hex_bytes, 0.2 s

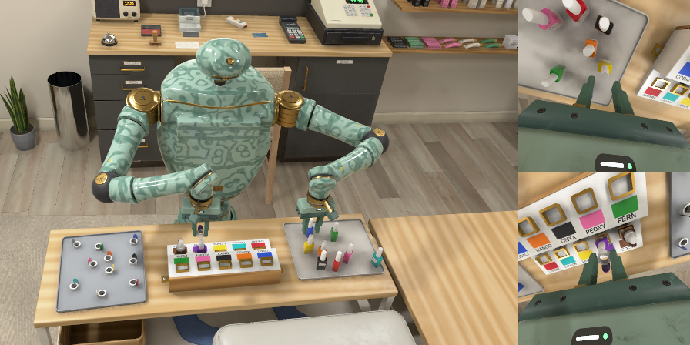R -70 1146 1119, 0 100 -1, -100 0 -7, 22. L 279 1169 1187, 0 100 0, -97 0 -25, 32. Base. Camera 1268, 6 62 78, 100 -9 0

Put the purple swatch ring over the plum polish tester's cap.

8057F2852805801714FFF800800800800800800B5E800800800
